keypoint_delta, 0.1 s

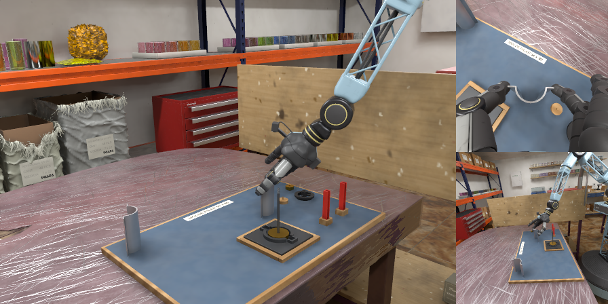R 98 409 1071, -64 74 21, 30 -1 95, 81, tips 0 -56 176, 30 114 165, 0 49 178, -30 113 166. Base. Camera 523, -1 29 96, 100 3 0

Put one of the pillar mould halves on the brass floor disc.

R503488499504499507489499481t500523497i500492505m500467493r500494504 B500500500
